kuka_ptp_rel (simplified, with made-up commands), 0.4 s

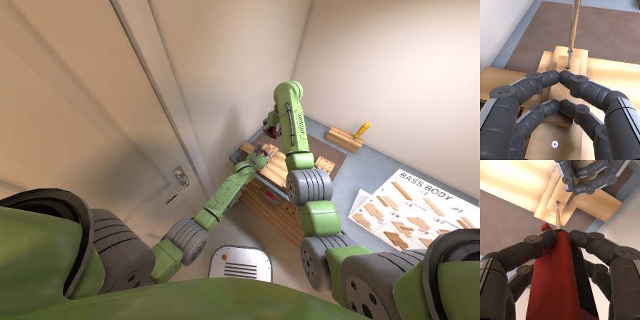R joints -10 17 63 33 40 -121 -35, 653 -102 227, 25 2 -97, 7 100 4, 10, tips 20 -10 143, 18 16 145, -18 25 146, -18 -21 145. L joints -28 -22 64 44 2 -33 106, 608 -66 93, 77 -35 -54, -41 -91 0, 0, tips 18 5 146, 18 -8 146, -18 -6 145, -18 7 146. Torso joints 809. Base. Camera 104 6 793, 55 5 -84, 10 -100 0

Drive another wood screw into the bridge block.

R: PTP_REL {A1 -0.06, A2 -0.63, A3 -1.09, A4 0.63, A5 -0.97, A6 1.68, A7 -0.87}
R: GRIP(0.0)
